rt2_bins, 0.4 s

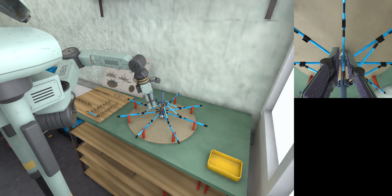R 634 -159 116, 20 -19 -96, 70 71 1, 14. Base. Camera 25 -530 562, 73 48 -50, 54 -84 -1

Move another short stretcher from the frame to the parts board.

0 129 126 116 128 128 128 226 128 128 128
